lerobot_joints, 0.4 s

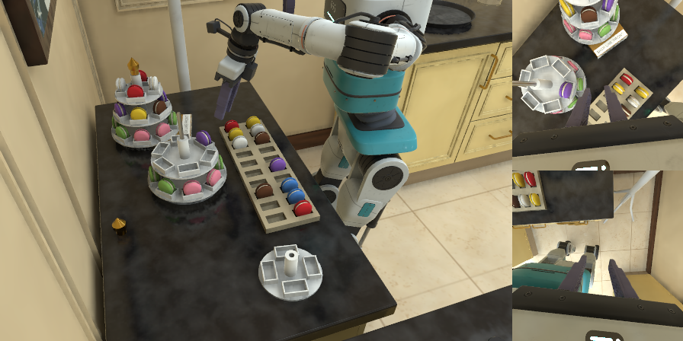R joints 134 52 -88 134 -45 97 -95, 240 -179 249, 0 0 -100, 0 -100 0, 50. L joints 124 53 -115 117 -82 68 33, 466 198 145, 28 -14 -95, -47 -88 -1, 31. Torso joints 390. Base. Camera 472 1120 707, -7 -76 -64, -99 10 -1
{"right_j1.pos": 133.7, "right_j2.pos": 52.1, "right_j3.pos": -88.2, "right_j4.pos": 133.5, "right_j5.pos": -45.2, "right_j6.pos": 96.7, "right_j7.pos": -95.3, "right_grip.pos": 39, "left_j1.pos": 123.6, "left_j2.pos": 53.1, "left_j3.pos": -115.4, "left_j4.pos": 117.0, "left_j5.pos": -81.7, "left_j6.pos": 68.3, "left_j7.pos": 33.0, "left_grip.pos": 24, "t1.pos": 390.3, "forward.pos": 0.0, "left.pos": 0.0, "turn_left.pos": 0.0}

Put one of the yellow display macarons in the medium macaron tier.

{"right_j1.pos": 133.6, "right_j2.pos": 52.3, "right_j3.pos": -88.3, "right_j4.pos": 133.8, "right_j5.pos": -45.5, "right_j6.pos": 96.5, "right_j7.pos": -95.3, "right_grip.pos": 39, "left_j1.pos": 124.3, "left_j2.pos": 43.2, "left_j3.pos": -117.6, "left_j4.pos": 125.8, "left_j5.pos": -88.8, "left_j6.pos": 66.8, "left_j7.pos": 68.3, "left_grip.pos": 24, "t1.pos": 392.1, "forward.pos": 0.0, "left.pos": 0.0, "turn_left.pos": 0.0}
